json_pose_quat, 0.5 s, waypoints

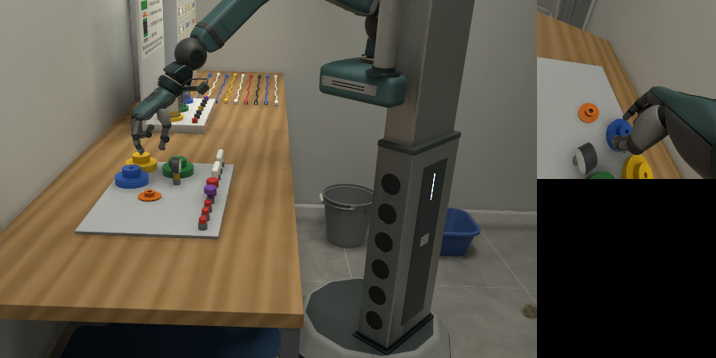R 218 698 109, 0 -1 -100, 24 97 -1, 21, tips 15 22 124, 15 72 125, 6 43 74. Base. Camera -828 1379 518, 65 -67 -37, -71 -70 3
{"arm": {"position": [0.218, 0.698, 0.109], "rotation": [0.000, 0.121, 0.993, -0.003], "gripper": 0.021, "thumb": [0.015, 0.022, 0.124], "index": [0.015, 0.072, 0.125], "middle": [0.006, 0.043, 0.074]}, "base": [0.000, 0.000, 0.000]}

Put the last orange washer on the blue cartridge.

{"arm": {"position": [0.166, 0.743, 0.052], "rotation": [-0.001, 0.082, 0.997, 0.001]}}
